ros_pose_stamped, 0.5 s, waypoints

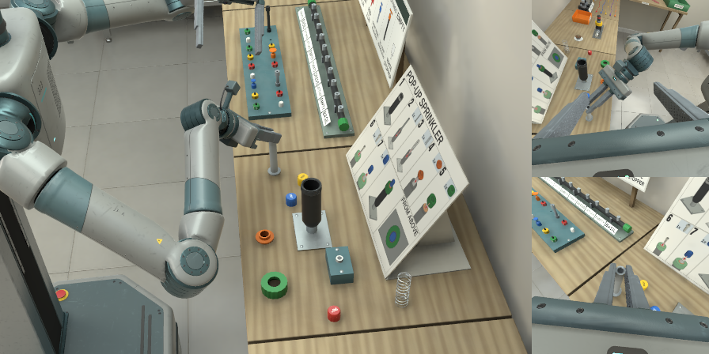R 617 26 128, 61 46 -64, 60 -80 0, 18. L 537 94 351, -11 -81 -58, -95 -9 31, 128. Camera 522 -1356 1258, 4 74 -67, 99 -10 -5
right_pose: {position: {x: 0.6173, y: 0.0264, z: 0.1279}, orientation: {x: -0.859, y: -0.288, z: -0.402, w: 0.135}}
right_gripper: {position: 0.0177}
left_pose: {position: {x: 0.5368, y: 0.0936, z: 0.3508}, orientation: {x: 0.703, y: -0.544, z: 0.231, w: 0.397}}
left_gripper: {position: 0.1280}

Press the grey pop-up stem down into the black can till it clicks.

right_pose: {position: {x: 0.6603, y: -0.1074, z: 0.2756}, orientation: {x: -0.893, y: -0.153, z: -0.417, w: 0.073}}
right_gripper: {position: 0.0005}
left_pose: {position: {x: 0.5367, y: 0.0936, z: 0.3509}, orientation: {x: 0.703, y: -0.544, z: 0.231, w: 0.397}}
